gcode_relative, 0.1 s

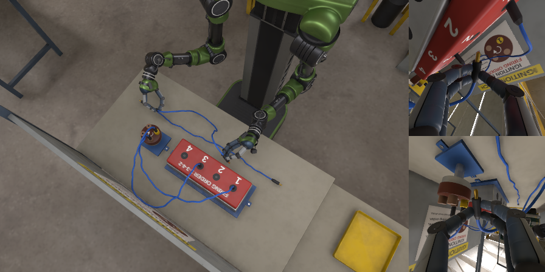R 529 -271 984, 50 67 -56, -86 46 -22, 8, tips 0 -12 143, 12 14 146, -12 13 146. L 551 156 1035, 94 -33 -13, 33 66 67, 8, tips 0 11 144, 12 -15 146, -12 -14 146. Base. Camera 839 330 2313, -23 -23 -95, -57 82 -6

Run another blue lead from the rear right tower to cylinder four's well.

T1 G91 G1 X7.4 Y0.9 Z8.0 A3.4 B-0.8 C-1.1 S0.0
T1 M100 (thumb) 0.0 -1.7 1.7
T1 M100 (middle) 0.0 -1.0 -1.0
T2 G91 G1 X2.4 Y-18.8 Z2.3 A-4.9 B0.0 C2.2 S0.0
